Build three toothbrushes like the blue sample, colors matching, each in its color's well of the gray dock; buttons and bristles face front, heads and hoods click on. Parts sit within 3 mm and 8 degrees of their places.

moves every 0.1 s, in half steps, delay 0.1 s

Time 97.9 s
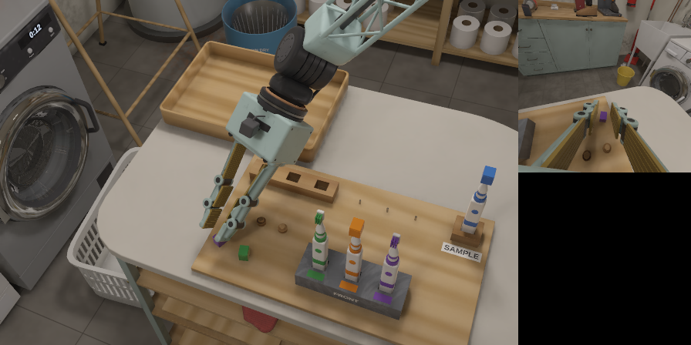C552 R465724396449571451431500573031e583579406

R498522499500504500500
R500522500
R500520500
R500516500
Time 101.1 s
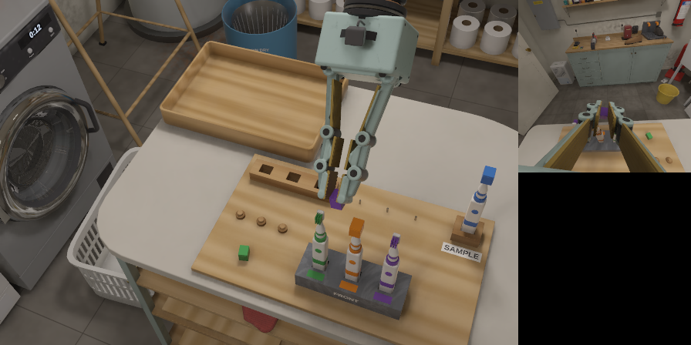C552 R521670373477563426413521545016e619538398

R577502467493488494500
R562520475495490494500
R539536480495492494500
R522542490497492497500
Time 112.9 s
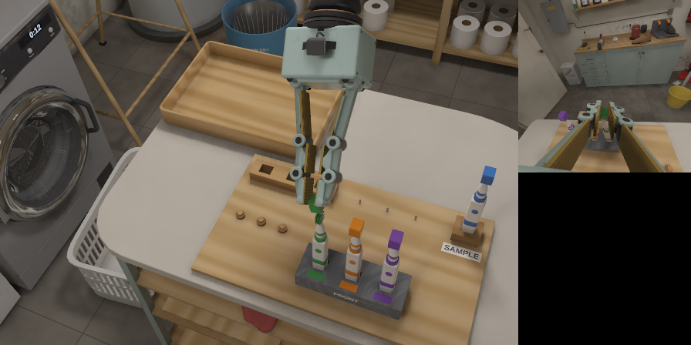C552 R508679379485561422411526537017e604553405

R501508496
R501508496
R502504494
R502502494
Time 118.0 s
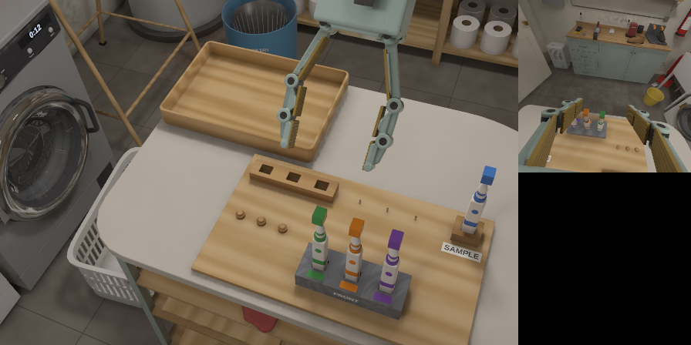C552 R514658385472571436408500540110e626533396

R502492507
hold
hold
hold
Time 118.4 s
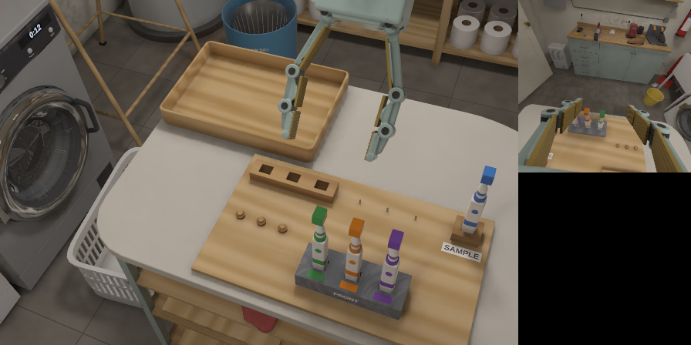C552 R514657386472571435408500540110e626533396

hold
hold
hold
hold
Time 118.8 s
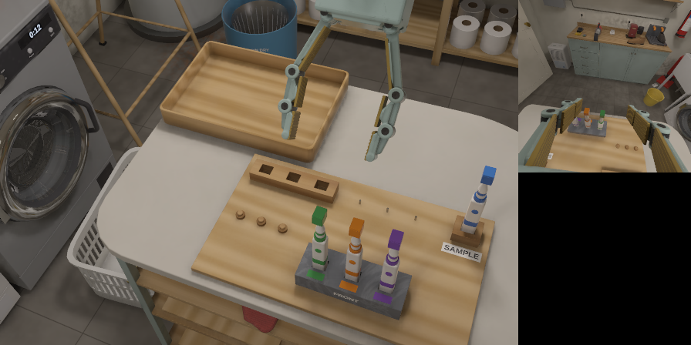C552 R514657386472571435408500539110e626533396

hold
hold
hold
hold
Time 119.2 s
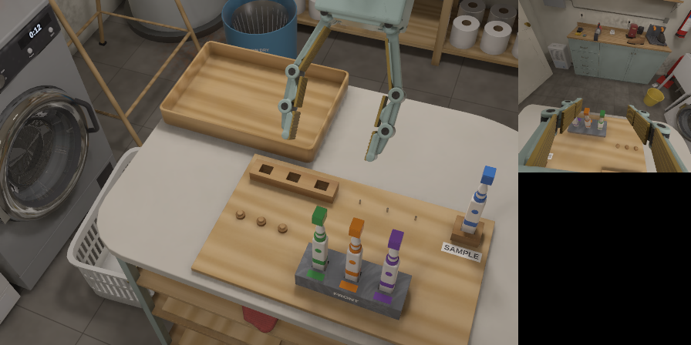C552 R514657386472571435408500539110e626533396

done
